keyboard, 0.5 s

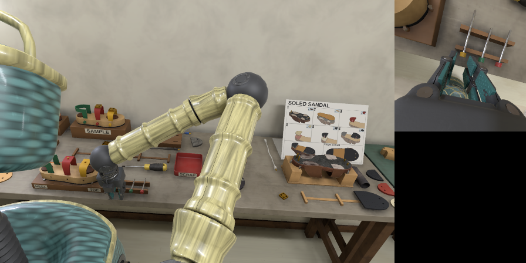R -255 746 711, 0 95 31, 100 0 -2, 26. Base. Camera 787, 4 53 84, 100 -7 0

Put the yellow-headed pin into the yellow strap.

> f10
